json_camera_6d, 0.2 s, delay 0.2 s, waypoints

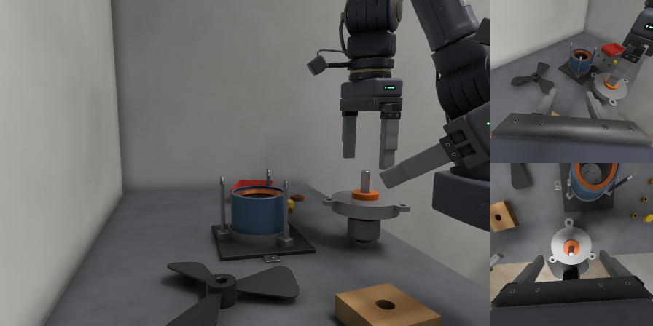R 199 -12 588, 1 99 16, -19 -15 97, 108. L 188 11 427, -64 44 63, 65 -12 75, 56. Base. Camera 235, -1 -99 -15
{"right": {"position": [0.199, -0.012, 0.588], "rotation": [-0.982, 0.035, -0.185, -0.189, -0.151, 0.970], "gripper": 0.108}, "left": {"position": [0.188, 0.011, 0.427], "rotation": [-0.410, -0.887, 0.212, 0.652, -0.122, 0.748], "gripper": 0.056}, "base": [0.000, 0.000, 0.000]}

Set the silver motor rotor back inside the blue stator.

{"right": {"position": [0.200, -0.005, 0.589], "rotation": [-0.983, 0.037, -0.178, -0.181, -0.152, 0.972], "gripper": 0.108}, "left": {"position": [0.188, 0.011, 0.426], "rotation": [-0.410, -0.887, 0.212, 0.652, -0.122, 0.748], "gripper": 0.055}, "base": [0.000, 0.000, 0.000]}
